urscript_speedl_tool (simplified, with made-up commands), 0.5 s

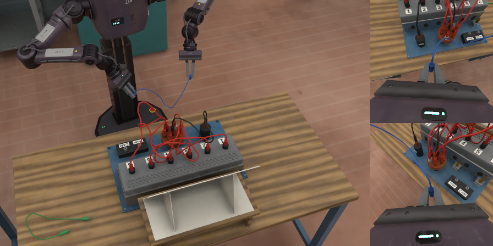R -235 1362 1353, 60 75 -27, -41 0 -91, 12. L 38 1343 1473, 1 81 -59, -100 0 -2, 12. Base. Camera 1590, 1 76 65, 100 -1 0

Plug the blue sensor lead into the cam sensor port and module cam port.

right: speedl(in_tool([0.002, -0.004, 0.001, 0.00, 0.00, 0.00]), a=5)
right: rq_move(254)
left: speedl(in_tool([-0.003, -0.004, -0.001, 0.00, 0.00, 0.00]), a=5)
left: rq_move(255)
set_base([-0.004, -0.042, 0.037])
